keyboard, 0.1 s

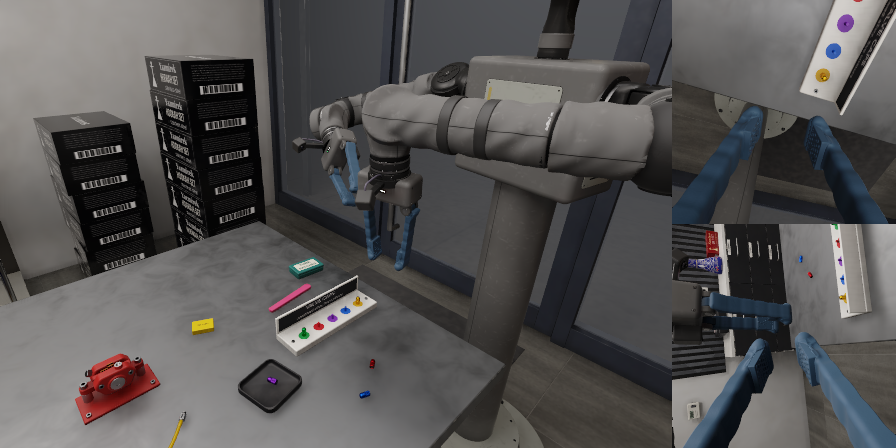R 40 298 765, 22 41 -89, -36 88 32, 22. L 100 358 616, 7 99 9, -78 0 62, 40. Camera 492, 1 43 90, 100 -1 0

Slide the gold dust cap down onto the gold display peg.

esc
